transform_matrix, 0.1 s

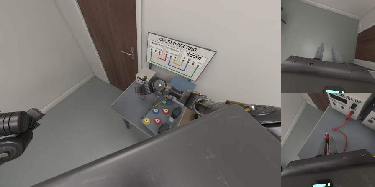R 583 -179 966, 60 11 -79, -8 -98 -19, 10. L 452 426 1149, 47 38 -79, 62 -79 -1, 26. Base. Camera 117 -26 1620, 54 -20 -82, -34 -94 0
right matrix: 0.797 -0.079 0.599 0.583 -0.179 -0.978 0.109 -0.179 0.577 -0.195 -0.793 0.966; gripper: 0.010
left matrix: 0.627 0.619 0.473 0.452 0.486 -0.785 0.383 0.426 0.609 -0.011 -0.793 1.149; gripper: 0.026
base: 0.000 0.000 0.000

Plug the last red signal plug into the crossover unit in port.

right matrix: 0.710 -0.315 0.629 0.573 -0.404 -0.915 -0.002 -0.209 0.576 -0.253 -0.777 0.984; gripper: 0.000
left matrix: 0.627 0.619 0.473 0.453 0.486 -0.785 0.383 0.427 0.608 -0.011 -0.794 1.149
